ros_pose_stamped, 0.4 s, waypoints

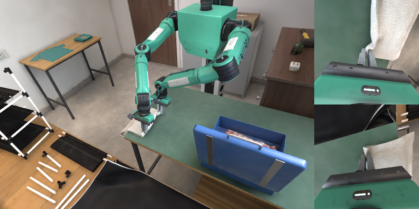R 766 63 777, 21 4 -98, 13 -99 -1, 5. L 588 25 776, 16 -8 -98, 20 -97 11, 8. Base. Camera 1192 695 1610, -50 -57 -65, -68 72 -11
right_pose: {position: {x: 0.7660, y: 0.0635, z: 0.7767}, orientation: {x: -0.992, y: -0.065, z: -0.106, w: 0.014}}
right_gripper: {position: 0.0047}
left_pose: {position: {x: 0.5885, y: 0.0252, z: 0.7762}, orientation: {x: 0.991, y: 0.106, z: 0.073, w: 0.046}}
left_gripper: {position: 0.0083}
base: {forward: 0.0000, left: 0.0000, turn_left: 0.000}

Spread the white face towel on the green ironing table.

right_pose: {position: {x: 0.7659, y: 0.0638, z: 0.7766}, orientation: {x: -0.992, y: -0.065, z: -0.106, w: 0.016}}
right_gripper: {position: 0.0000}
left_pose: {position: {x: 0.5881, y: 0.0238, z: 0.7766}, orientation: {x: 0.991, y: 0.106, z: 0.074, w: 0.046}}
left_gripper: {position: 0.0046}
base: {forward: 0.0000, left: 0.0001, turn_left: 0.000}
